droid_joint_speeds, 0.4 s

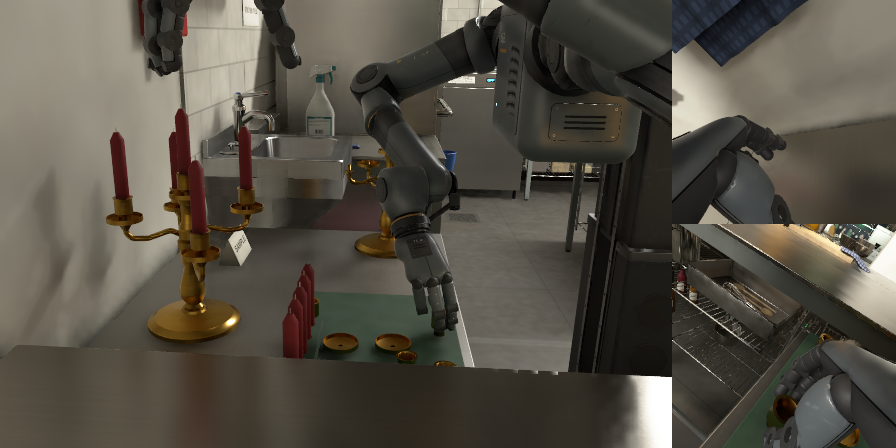R joints 65 31 -106 122 51 -32 18, 224 117 845, -19 -4 -98, -17 99 -1, 31, tips 17 23 123, 26 71 125, 6 70 125, -13 40 67. L joints -6 85 36 121 68 -99 54, 461 490 1261, 0 0 -100, -82 -58 0, 96, tips 17 13 122, 29 -106 123, 6 -107 125, -18 -107 121. Torso joints 726. Base. Camera 321 1035 1280, 8 -95 -30, -100 -8 1

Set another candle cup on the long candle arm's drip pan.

[0.00, 0.00, 0.00, 0.00, 0.00, 0.00, 0.00, 0.92, 0.000, 0.016, -0.004, 0.000, -0.004, -0.002, 0.000, -0.004, -0.004, 0.000, -0.002, -0.006, 0.00, 0.00, 0.00, 0.00, 0.00, 0.00, 0.00, 0.00, 0.000, 0.000, 0.000, 0.000, 0.000, 0.000, 0.000, 0.000, 0.000, 0.000, 0.000, 0.000, 0.000, 0.000, 0.000, 0.000]
